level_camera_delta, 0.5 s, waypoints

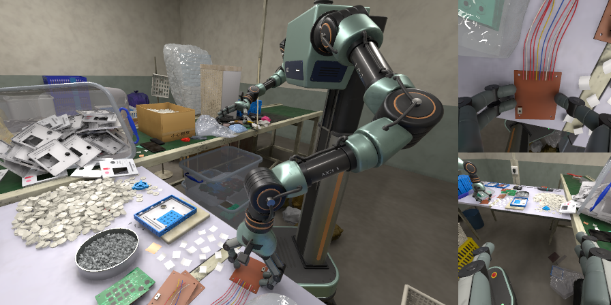R 27 244 1107, -49 46 -74, -85 -9 51, 126, tips 0 -75 146, 12 74 147, -12 74 147. L 73 456 374, -3 100 1, -87 -3 50, 54, tips 0 37 133, 12 -34 133, -12 -34 133. Camera 1194, 2 37 93, 100 -5 0

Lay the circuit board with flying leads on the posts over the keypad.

R500500500 L502504499500500500487t500491503i500508498m500508498
